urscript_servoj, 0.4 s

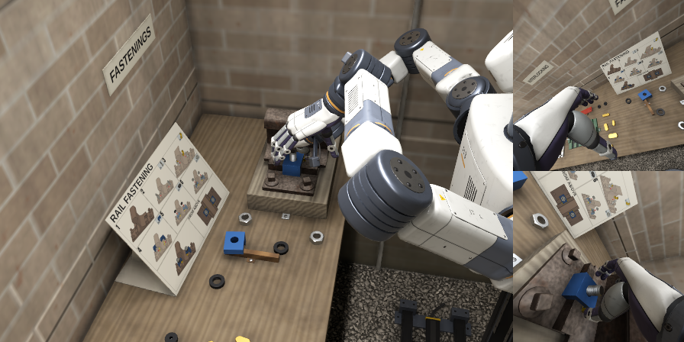R joints 53 79 -82 112 20 -65 63, 481 -485 150, -4 -43 -90, 98 -19 5, 67, tips 15 5 125, 23 88 126, 7 87 125, -10 41 66, -21 39 59. L joints 126 10 -91 105 -92 89 -85, 447 -69 503, 0 0 -100, -100 0 0, 96, tips 15 12 123, 21 -106 124, 4 -106 125, -13 -107 122, -28 -104 102. Torso joints 810. Base. Camera 458 796 1223, 8 -74 -66, -100 -6 -6
servoj([0.9170, 1.3728, -1.4320, 1.9629, 0.3508, -1.1317, 1.0922]) # right
rq_move(76) # right
set_thumb([0.015, 0.005, 0.125]) # right
set_index([0.023, 0.088, 0.126]) # right
set_middle([0.007, 0.087, 0.125]) # right
set_ring([-0.010, 0.041, 0.066]) # right
set_little([-0.021, 0.039, 0.059]) # right
servoj([2.1915, 0.1826, -1.5879, 1.8406, -1.6003, 1.5566, -1.4829]) # left
rq_move(0) # left
set_thumb([0.015, 0.012, 0.123]) # left
set_index([0.021, -0.106, 0.124]) # left
set_middle([0.004, -0.106, 0.125]) # left
set_ring([-0.013, -0.107, 0.122]) # left
set_little([-0.028, -0.104, 0.102]) # left
set_torso([0.810])
set_base([0.000, 0.000, 0.0000])

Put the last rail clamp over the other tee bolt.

servoj([1.0382, 1.4689, -1.3035, 2.0863, 0.5631, -1.2519, 0.9074]) # right
set_middle([0.007, 0.088, 0.125]) # right
servoj([2.1912, 0.1821, -1.5881, 1.8395, -1.6004, 1.5565, -1.4835]) # left
set_base([0.000, 0.000, -0.0002])
